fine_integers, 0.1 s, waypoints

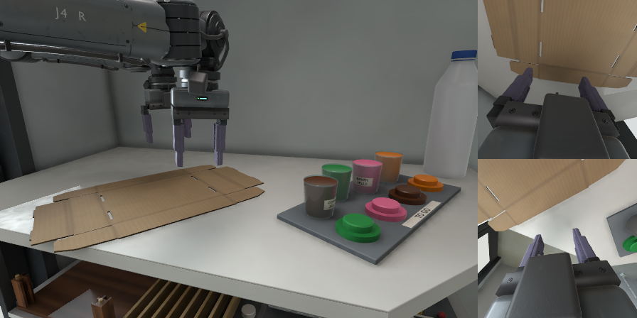R 194 -106 134, -7 1 -100, 99 -8 -7, 60. L 177 171 131, 1 0 -100, -98 -18 0, 94. Base. Camera 87 -592 265, 34 90 -27, 93 -36 -3
19381,-10575,13352,-22690,-20899,761,6000,17663,17110,13112,-24099,20140,-97,9400,0,0,0

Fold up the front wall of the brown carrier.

19395,-10517,13357,-22687,-20895,747,6000,17631,17091,13114,-24097,20138,-77,9400,-225,-489,327
